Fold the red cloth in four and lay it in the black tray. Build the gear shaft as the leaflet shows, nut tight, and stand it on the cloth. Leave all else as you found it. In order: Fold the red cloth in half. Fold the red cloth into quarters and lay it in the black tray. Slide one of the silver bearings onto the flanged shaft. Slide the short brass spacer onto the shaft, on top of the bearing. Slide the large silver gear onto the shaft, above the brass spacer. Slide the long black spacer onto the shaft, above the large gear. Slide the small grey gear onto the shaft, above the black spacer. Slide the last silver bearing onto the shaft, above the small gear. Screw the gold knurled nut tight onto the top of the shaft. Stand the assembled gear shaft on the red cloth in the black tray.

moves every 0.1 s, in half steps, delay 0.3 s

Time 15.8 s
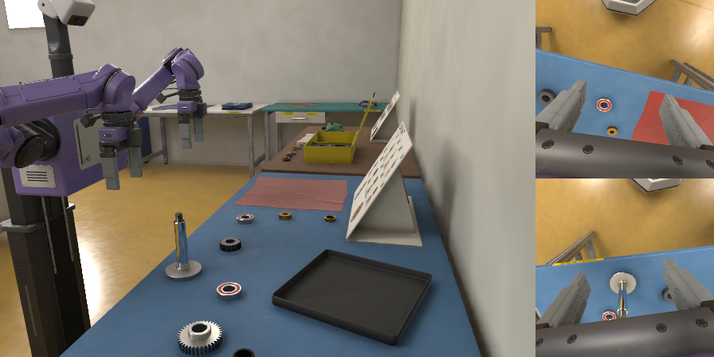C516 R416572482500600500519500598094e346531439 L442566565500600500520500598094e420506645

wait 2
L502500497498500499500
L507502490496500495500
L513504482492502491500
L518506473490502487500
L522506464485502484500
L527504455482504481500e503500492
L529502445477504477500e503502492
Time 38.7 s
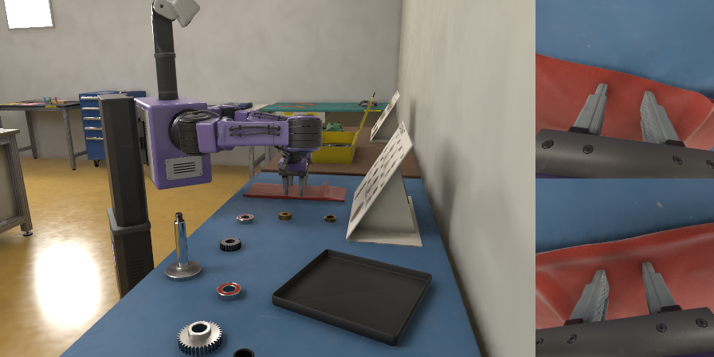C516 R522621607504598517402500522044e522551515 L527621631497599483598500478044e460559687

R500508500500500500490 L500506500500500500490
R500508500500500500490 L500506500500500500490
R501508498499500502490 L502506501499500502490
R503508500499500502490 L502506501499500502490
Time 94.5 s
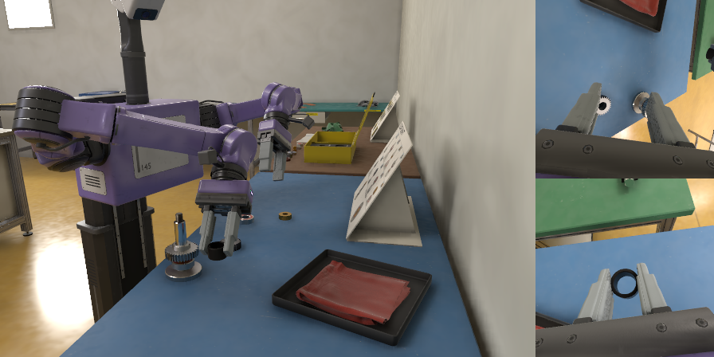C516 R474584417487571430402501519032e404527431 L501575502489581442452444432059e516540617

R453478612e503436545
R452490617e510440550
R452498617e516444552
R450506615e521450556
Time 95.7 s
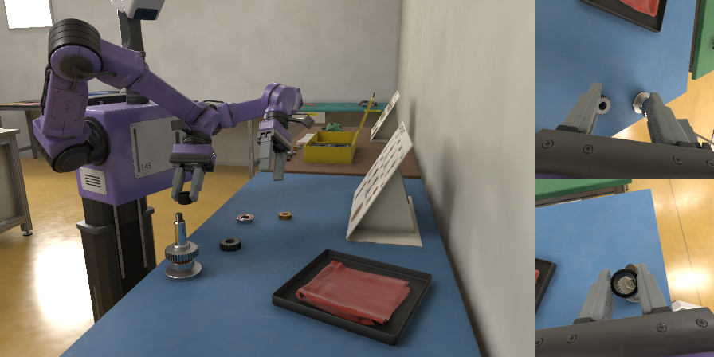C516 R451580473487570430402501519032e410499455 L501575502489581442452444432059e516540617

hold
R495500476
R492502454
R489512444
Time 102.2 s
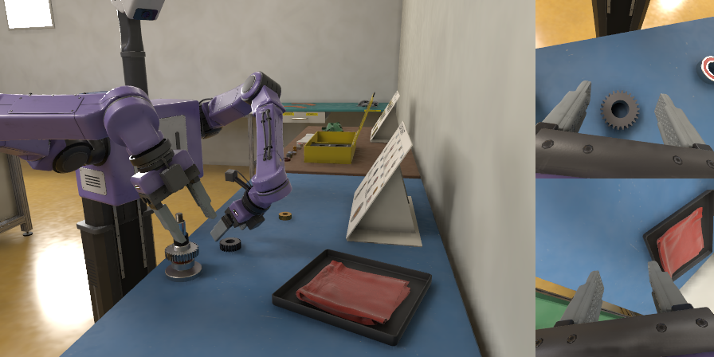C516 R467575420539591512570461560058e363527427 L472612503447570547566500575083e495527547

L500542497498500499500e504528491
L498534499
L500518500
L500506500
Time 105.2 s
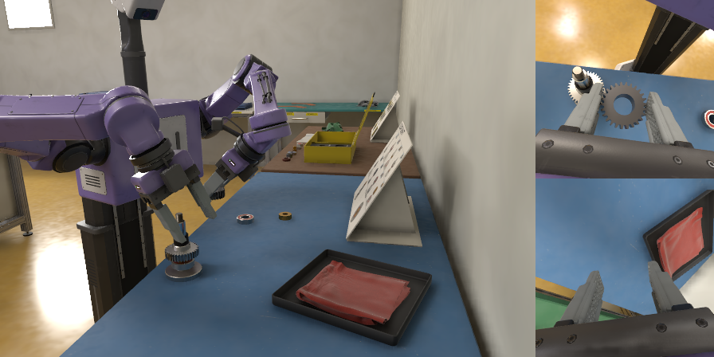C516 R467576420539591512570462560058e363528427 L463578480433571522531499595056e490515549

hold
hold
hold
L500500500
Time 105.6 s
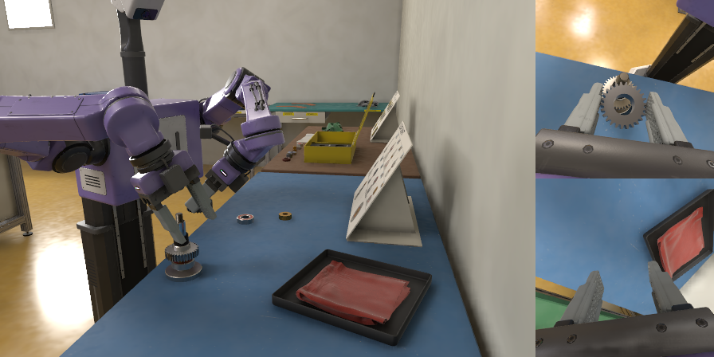C516 R467576419539591512570461560058e363528427 L459580466431571514520500598056e484523540

hold
hold
L472500507
L446502515
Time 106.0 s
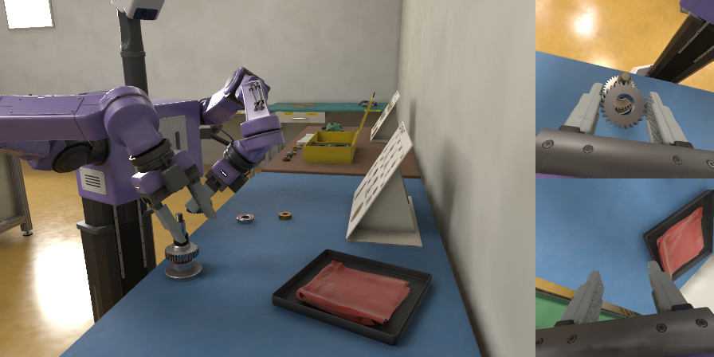C516 R467576420539591512570461560058e363528427 L459580466431571514520500598056e484523540

L432508516e494474511
L442516514e504490508
L464526508e509506502
L486534505
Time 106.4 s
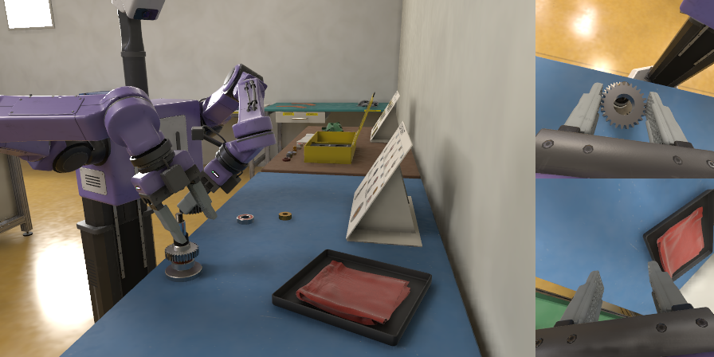C516 R467576420539591513570461560058e363528427 L453581467431571514520500598056e483521540

L499532502
L502530501
L500534500
L500542500
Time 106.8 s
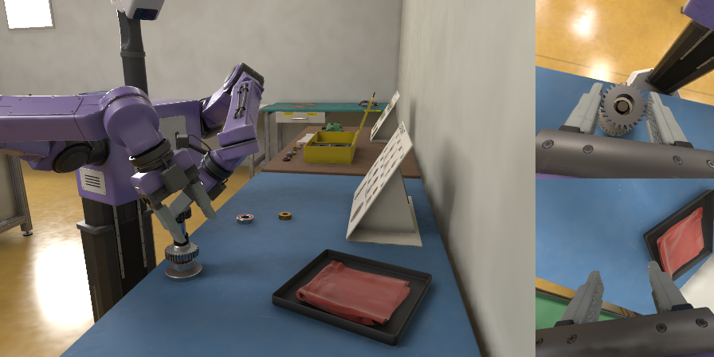C516 R467576420539591512570461560058e363528427 L447586468431571514520500598056e484521541

L500540500
L500530500e508520496
L500516500
hold
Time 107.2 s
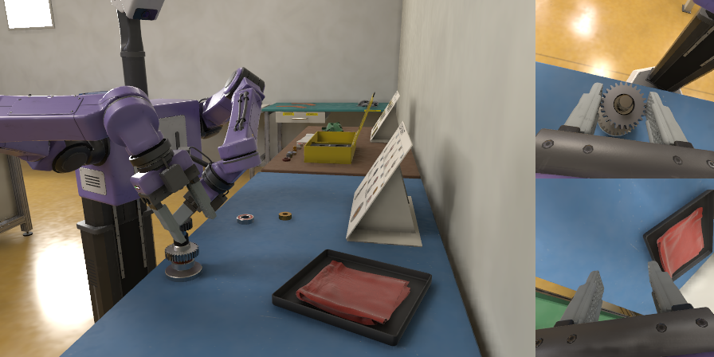C516 R467576420539591512570461560058e363528427 L447593468431571514520500598056e484523540

hold
hold
hold
L499504502500500500525
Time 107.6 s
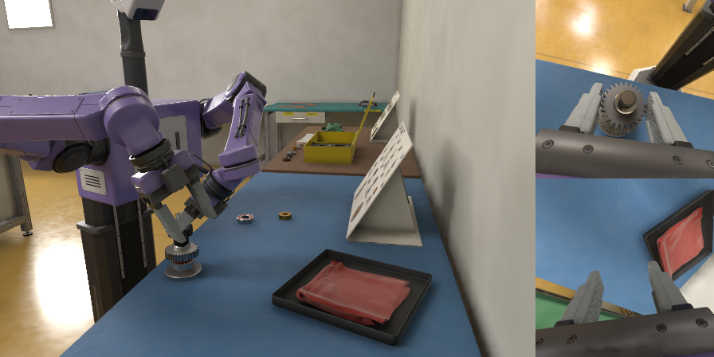C516 R467575420539591512570461560058e363528427 L447595468431571514520500598056e485526539

hold
hold
hold
L502498501
hold
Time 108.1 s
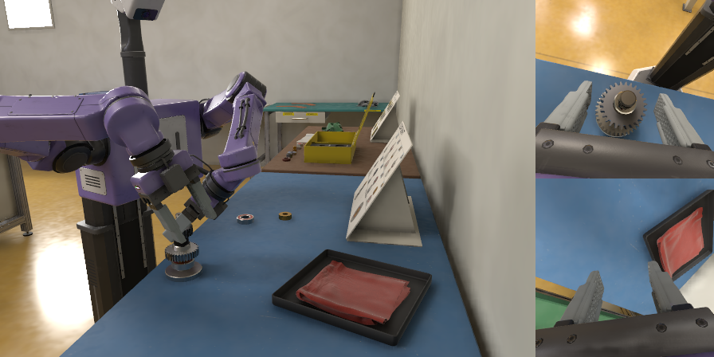C516 R467576420539591512570461560058e363528427 L446596468431571514520500598081e485526539

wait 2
L515482496
L535462494
L562440492
L575430494
L566414510
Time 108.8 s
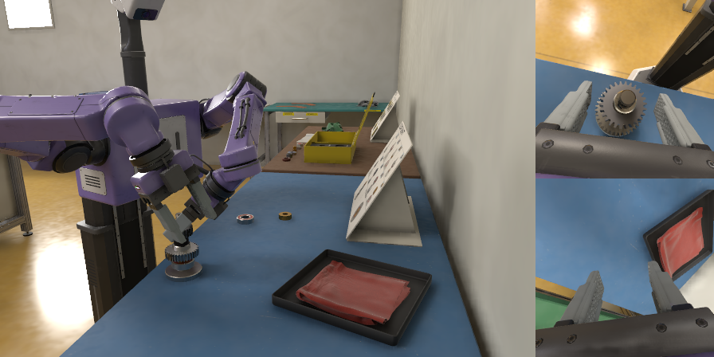C516 R467576420539591512570461560058e363528427 L447595468431571514520500598081e486526539

L545410534
L528446569
L523496595
L524538611502500501500
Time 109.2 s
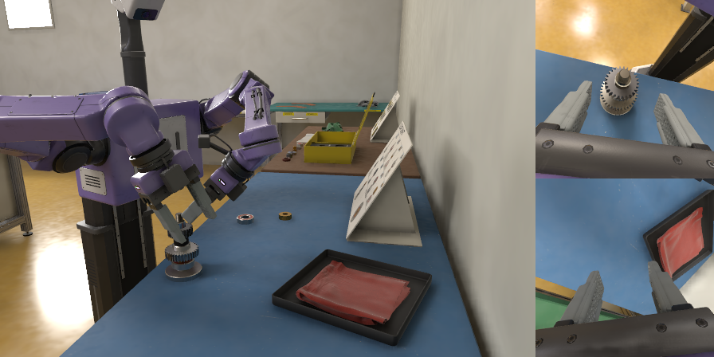C516 R467576420539591512570461560058e363528427 L459583467431571514520500598081e488525541

L525554612502500501497
L525558612
L524558611e539486577
L524558611
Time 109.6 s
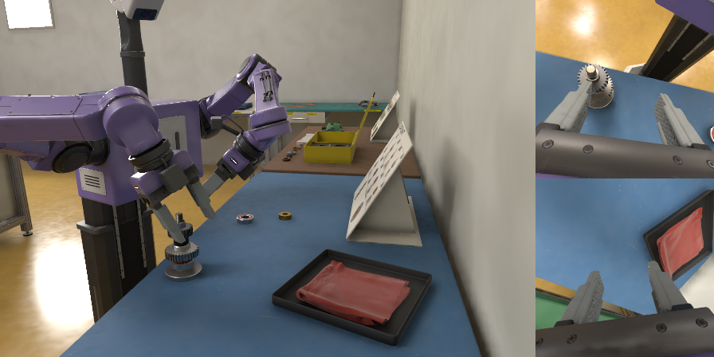C516 R467575420539591513570461560058e363528427 L464578482431571513519501598081e494514554

L525558612
L525558612
L525556612
L524556611
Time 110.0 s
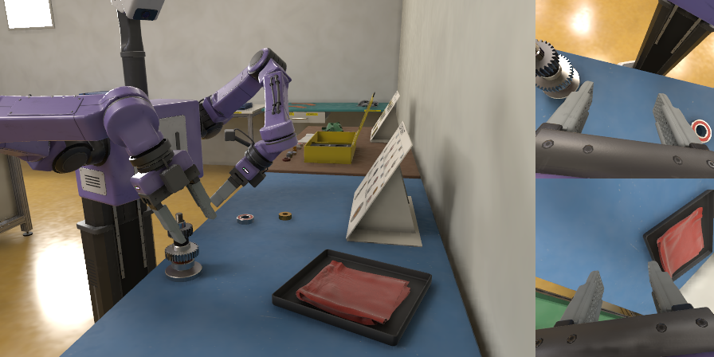C516 R467576420539591513570461560058e363528427 L468589502431571513519500598078e501511569

L525556609
L525558609e521514569
L525556607
L522550597502500501500
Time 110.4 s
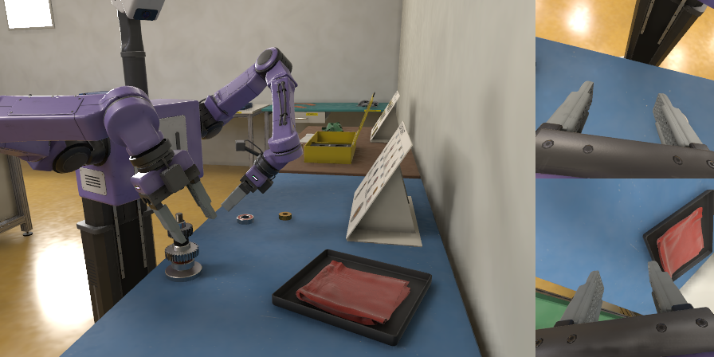C516 R467576420539591513570461560058e363528427 L473599522431571513519500598078e506510582

L518540579
L511524548
hold
hold
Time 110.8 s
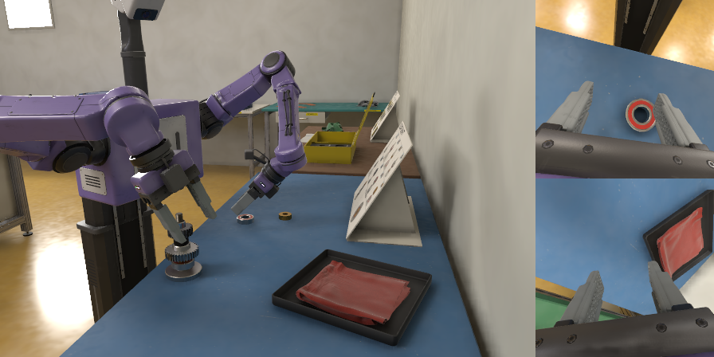C516 R467576420539591513570461560058e363528427 L477609541430571513519500598078e509512594

L500500500
hold
L500502500
L500514500
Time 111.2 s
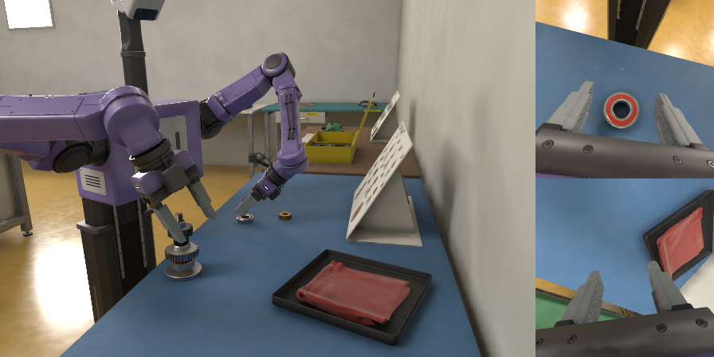C516 R467576420539591512570461560058e363528427 L478612547430570513519500598078e509513598

L500530500
L502540501501502498500
L502540501
L500526500
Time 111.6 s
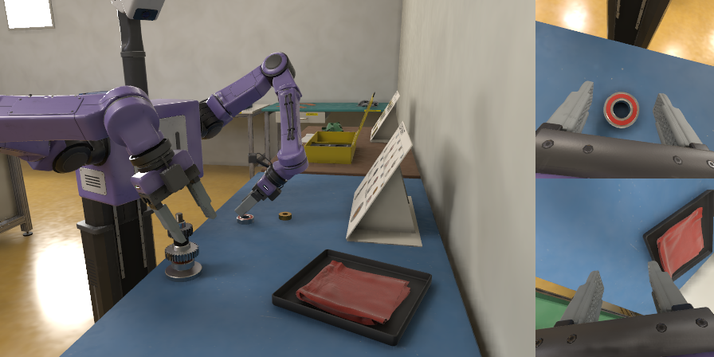C516 R467575420539591512570461560058e363528427 L478613547430570514519500598078e509513597

L500512500498500499500
hold
L500500500498500499460
L500498500500500500460
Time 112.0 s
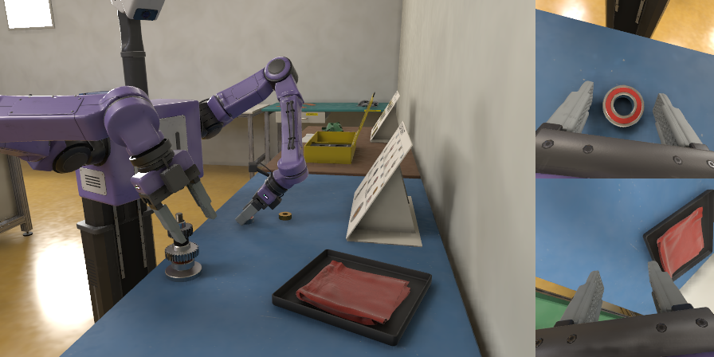C516 R467576420539591512570461560058e363528427 L479619547431571515520499598078e511517594

L500500500500500500460
L500500500500500500490
L500500500500500500490
L500498500500500500490
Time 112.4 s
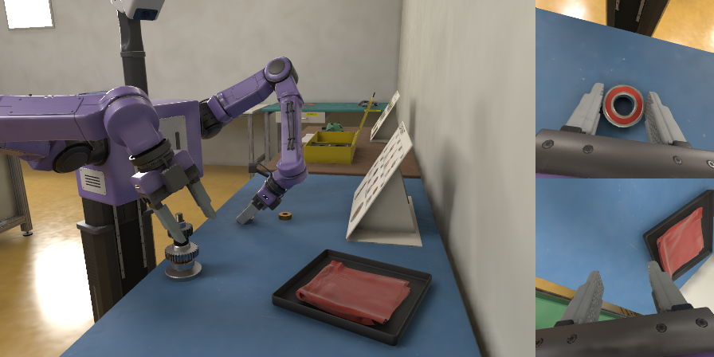C516 R467576420539591512570461560058e363528427 L479620547431571514520500598050e512517594

hold
hold
L500500500
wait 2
L497478490500498500500e497492508
L494456475e490482507
L485438444500494500500e484474491
L477434417500492500500e483476467
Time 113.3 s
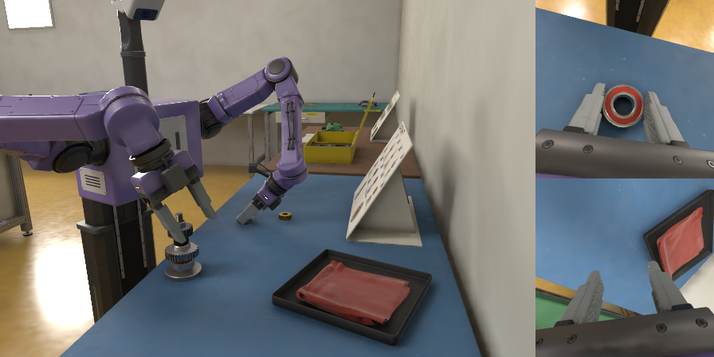C516 R467576420539591512570461560058e363528427 L479620547431571514520500598050e512517594

L472434398500490500500e483478452
L471434393500490500500e483482450
L471434393499490502500
L471434393499488502500
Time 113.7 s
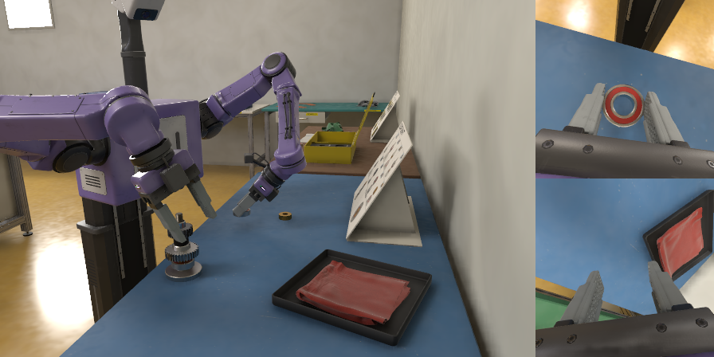C516 R467575420539591512570462560058e363528427 L476609536431571512517499599050e509513592

L471434393499488502500
L471434393499488502500
L472434391499490502500
L472434391500490500500
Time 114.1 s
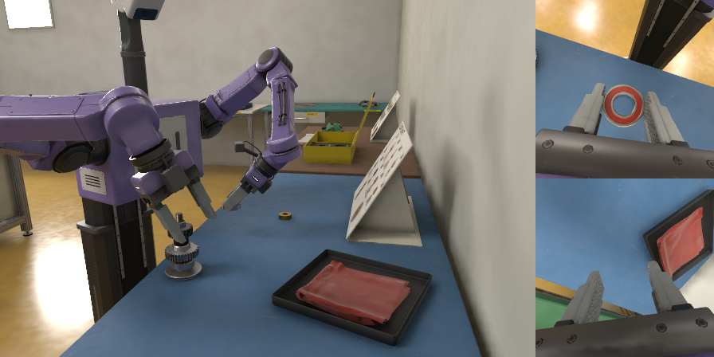C516 R467576420539591512570462560058e363528427 L471597517430571508510499599050e506510582

L472436391500488500500
L471440390499488502500
L470454387497488500500
L471474385497488500500
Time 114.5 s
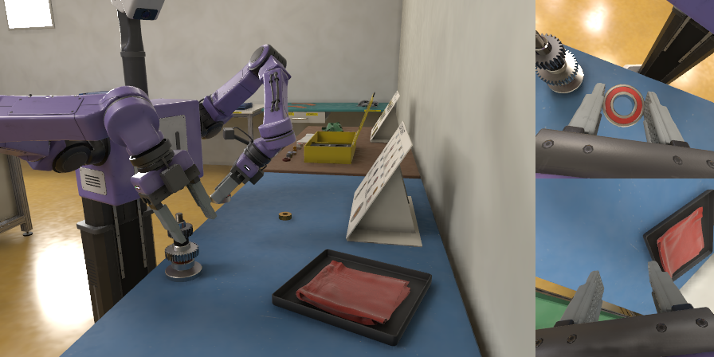C516 R467576420539591512570462560058e363528427 L466585497430571504504499600050e500508571

L475498398500488500500
L478516416500490500500
L487518450
hold
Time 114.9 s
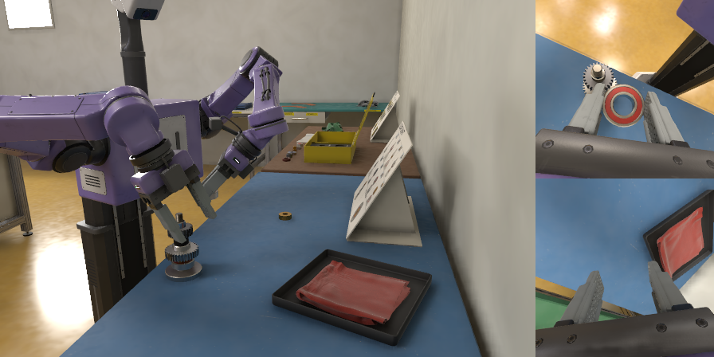C516 R467576420539591512570462560058e363528427 L460578477430571499497499600050e494510559

hold
hold
L502500501
L496500499
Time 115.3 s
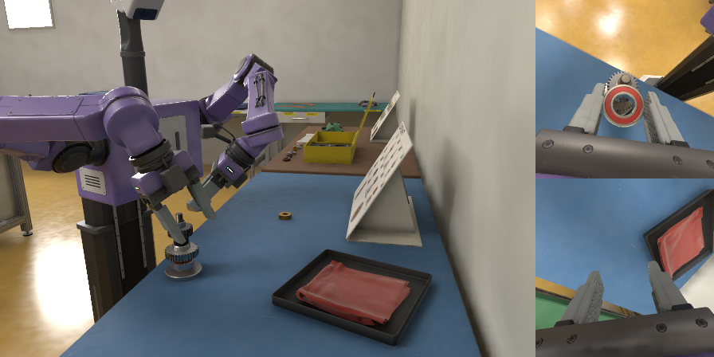C516 R467576419539591512570461560058e363528427 L458580468430571496494499600050e491515550

L471502498
L445504496
L437512497
L447520497
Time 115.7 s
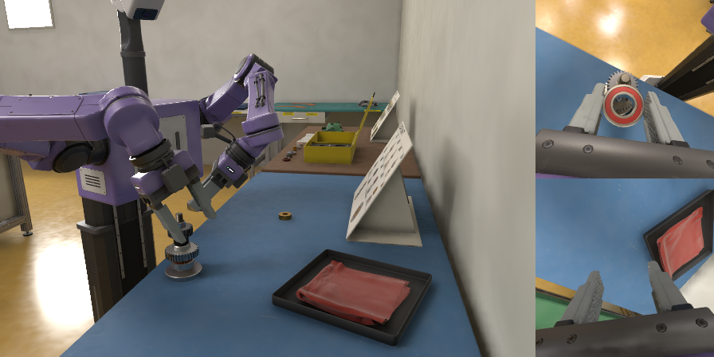C516 R467576420539591512570461560058e363528427 L458580468430571496494499600050e491515550

L468530499
L487534500
L499532502
L502528501
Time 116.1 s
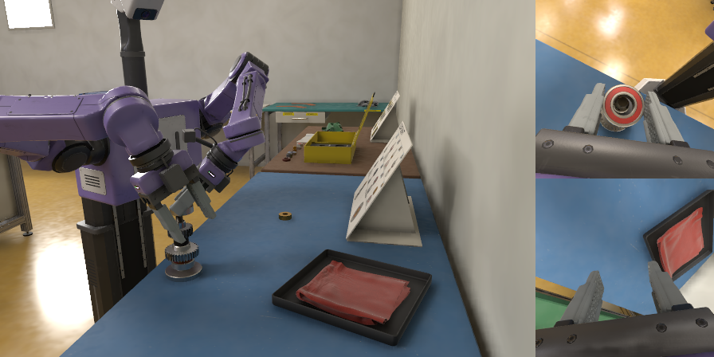C516 R467576420539591512570461560058e363528427 L447583468430571496494499600050e488514548

L500524500
L500522500
L502514501
L502506501
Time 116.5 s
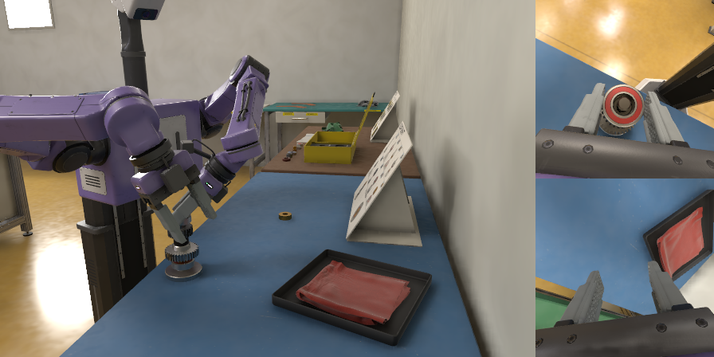C516 R467576420539591512570461560058e363528427 L447589468430571496494499600050e488516547

hold
hold
L500502500500500500526
hold
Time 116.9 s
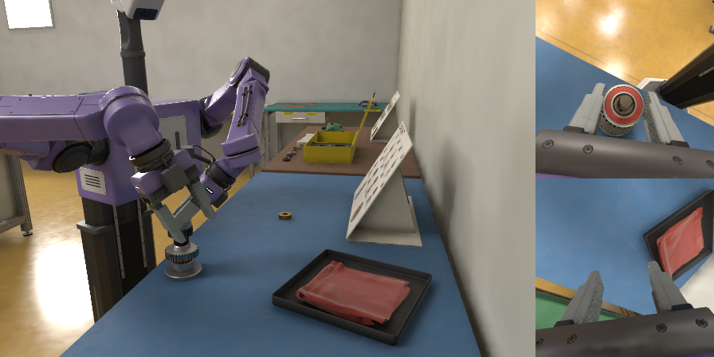C516 R467576420539591512570461560058e363528427 L447591468430571496494500600050e488517546

hold
hold
hold
hold
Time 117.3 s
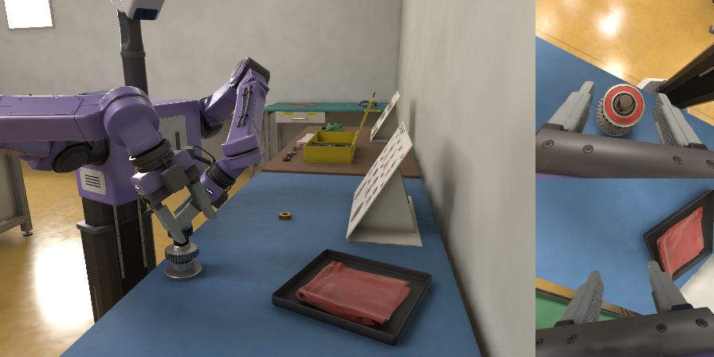C516 R467576420539591512570461560058e363528427 L447591467430571496494500600076e488517546

L510476500
L521450506501500498500e507482520
L537424523503496492500
L550418550506492485500
L562434577510490480500
L570462596513488477500
L576496605514486475500
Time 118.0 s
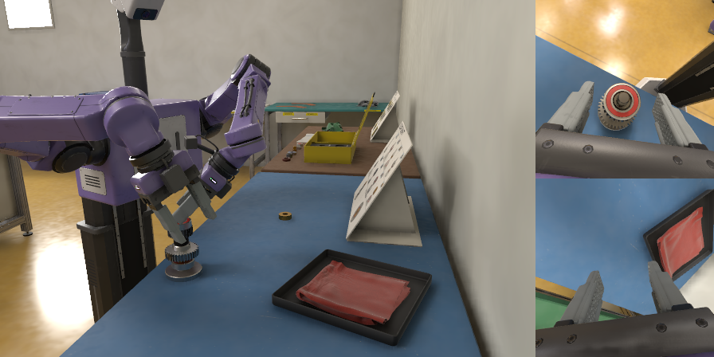C516 R467576419539591513570461560058e363528427 L450584469431572496493499600076e489514549

L577520606512484474490
L576540605509484474500
L574554601509484474500
L572560600508484473500
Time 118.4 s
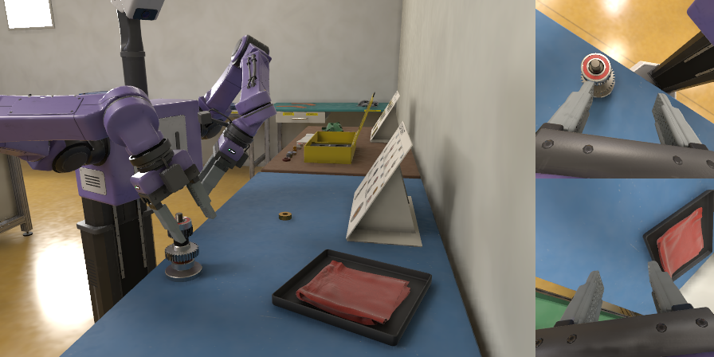C516 R467575420539591513570461560058e363528427 L462576484442581496485494599076e488500564

L572564600508484473500e489478552
L572562600508484473500
L572562600509484474500
L575562600508484473500
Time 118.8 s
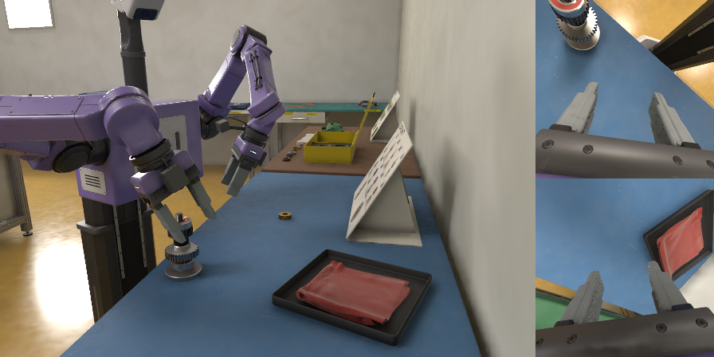C516 R467576420539591513570461560058e363528427 L475584502456589495473493596066e486493577

L572562600508484473500
L572562600508484473500
L572560600508482473500e487492510
L574560601508482473500
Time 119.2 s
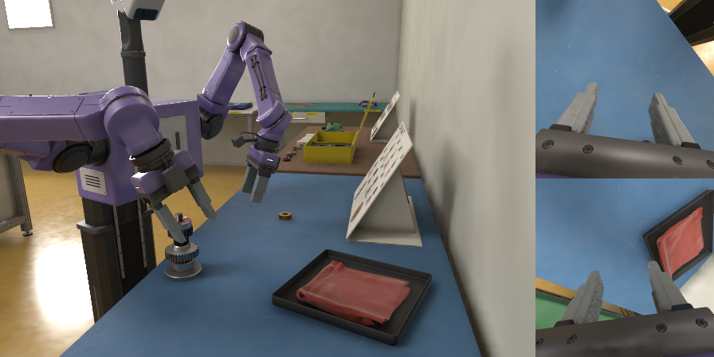C516 R467576420539591513570461560058e363528427 L488595520471596495462494592066e484490585

L574558598508484473500
L565552590508486476500
L553544573507488480500
L532528547504492488500
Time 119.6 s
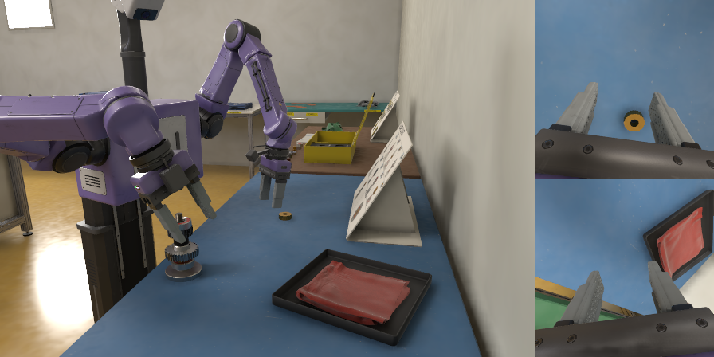C516 R467576420539591513570461560058e363528427 L501606538487599496452497588066e482488588

hold
hold
L500500500501500498500
hold
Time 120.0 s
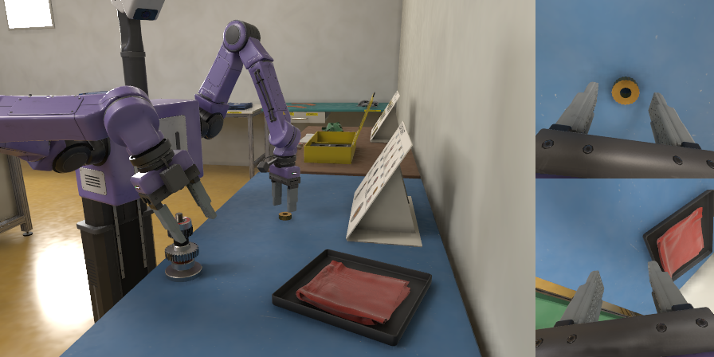C516 R467576420539591512570461560058e363528427 L511614552499600499445500583066e482488585

L500500500
L500502500
L500514500
L498528499
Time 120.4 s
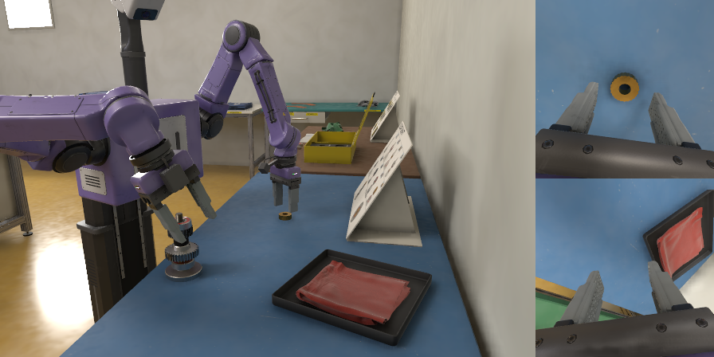C516 R467576420539591512570461560058e363528427 L512615552500600500445500583066e481488584

L500538497
L498538496
L498526499
hold
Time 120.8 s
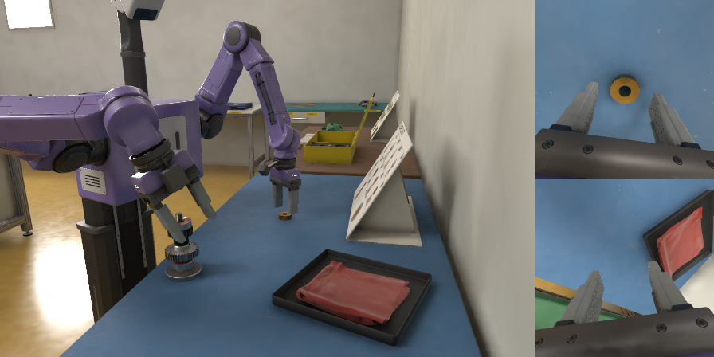C516 R467575420539591512570461560058e363528427 L512617552500600500445500583066e482489583

hold
L500500500500500500460
L500500500500500500460
L501500498500500500460
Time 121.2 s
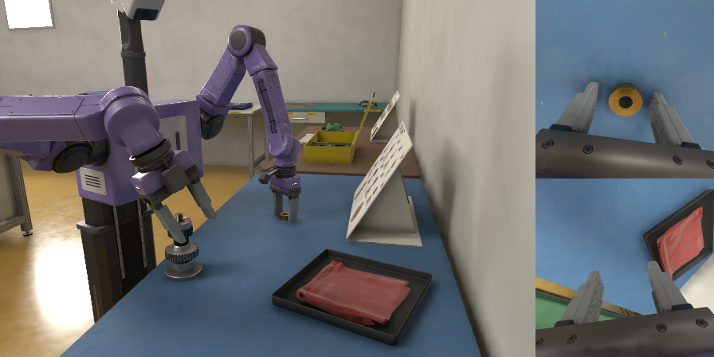C516 R467576420539591512570461560058e363528427 L511622552500600500445500583066e485492579

L500500500500500500461
hold
hold
Le507502510
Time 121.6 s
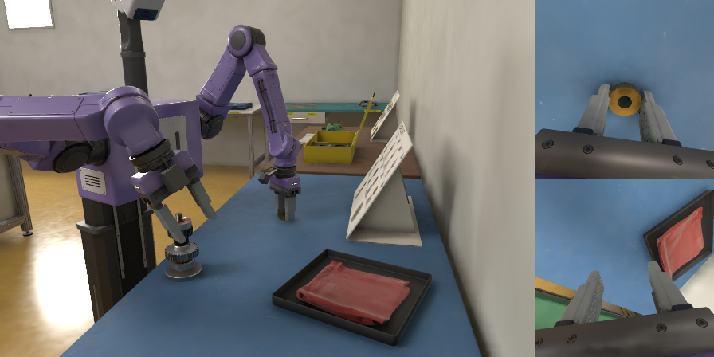C516 R467576420539591512570461560058e363528427 L511622552500600500445500583039e485492579

Le517504528
Le527508543
Le533512553
Le537518558
Le540522563
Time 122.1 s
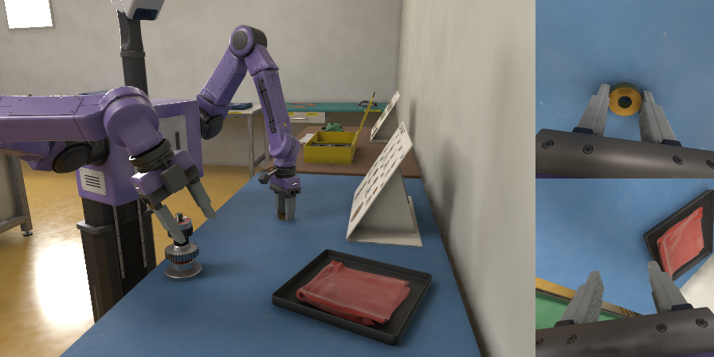C516 R467576420539591513570461560058e363528427 L511622552500600500445500583039e487492581

Le541528569
Le543536573
Le542546577
Le542554580
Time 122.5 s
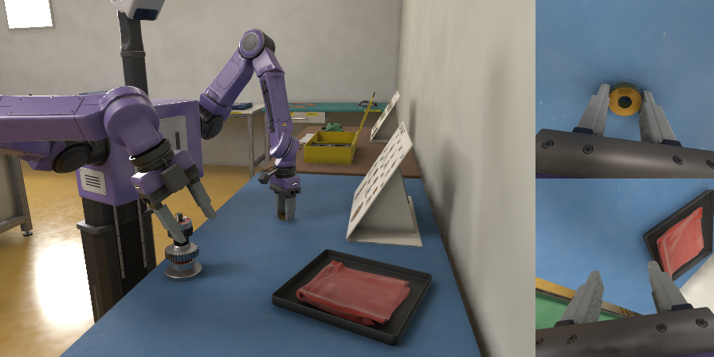C516 R467575420539591512570461560058e363528427 L511622552500600500445500583039e493495591

R499500502500502500536 L498498499e541562579
R485498514510510500500 L494482491e524542558
R467498530523520500500 L486460479500504500500e503512530
R447500547537532501500 L469444451501510498500e488482489
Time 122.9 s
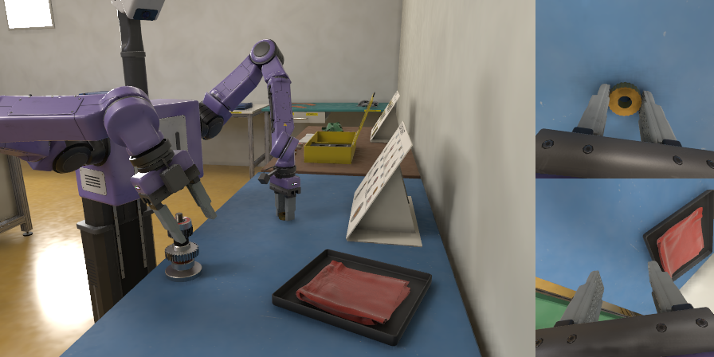C516 R467576420539591512570461560058e363528427 L511622552500600500445500583039e501503605

R434506558546540502500 L448438426501518498500e487472455
R432516564554544505500 L436438406500522500500e487470435
R440526565556544509500 L432440401499522502500e486472429
R452538567557544511500 L433440399499522502500e484476428
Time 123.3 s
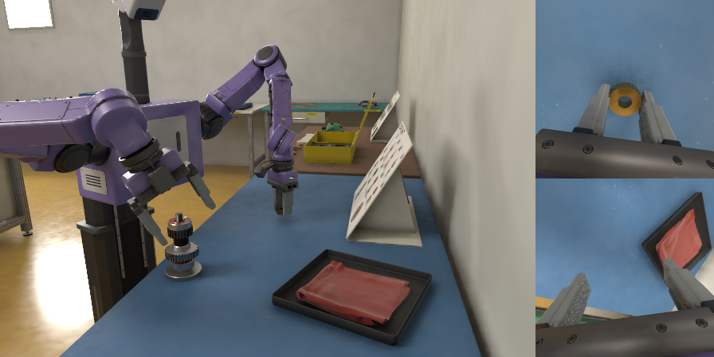C516 R461575426542589520578454543094e357532428 L508615546500600500448500585039e503507611

R460548565558542513500 L434440402499522502500e483480427
R467562563558540516500 L433440399499524502500e480484427
R474572561558538519500 L432440398499524502500e477486425
R480578560558536519500 L432442398499522502500e475490423
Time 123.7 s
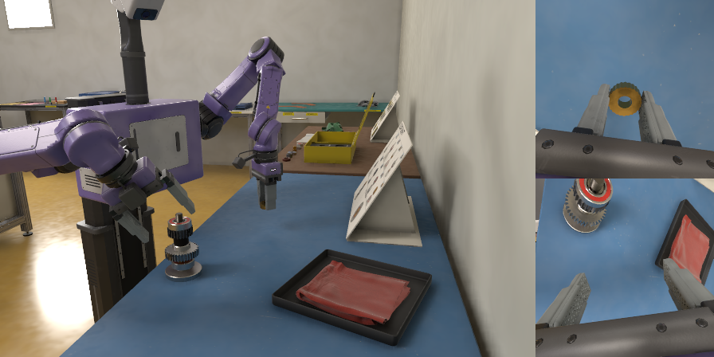C516 R451580437546581537587450502094e345547430 L496604529501600501460500592039e500501599

R483580560558536519500 L433442399499522502500e472492424
R484580558557536518500 L433446399499522502500e470498420
R485578556557536518500 L430450397499524502500e467502417
R485570549551534516500 L429460396500524500500e465510411
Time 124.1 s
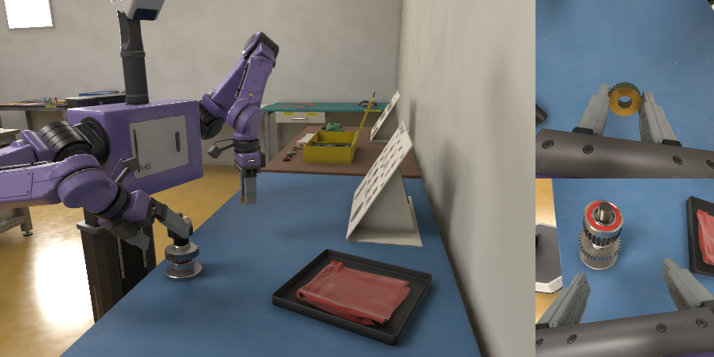C516 R446593448548569554587466465094e338561434 L484593510500600501474500596039e496498585

R489560542543528513500 L428470393498524499500e460518407
R492538527528518509500 L428480390498522499500e455526403
L428488390497522500500e457540405
L433494399499520502500e461546413
